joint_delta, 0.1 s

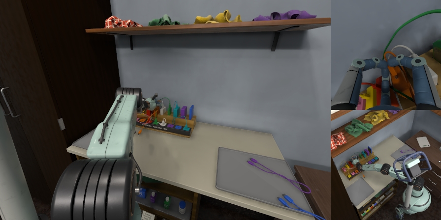R joints -26 72 46 61 -35 102, 842 290 137, 97 -7 -22, -23 -44 -87, 2, tips 0 -4 132, 13 5 132, -9 4 132. Torso joints 309. Base. Camera -150 -185 551, 85 35 -40, 38 -93 0

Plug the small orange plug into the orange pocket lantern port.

R500494509495499506498t500506495i490496494m509496494 B500500500
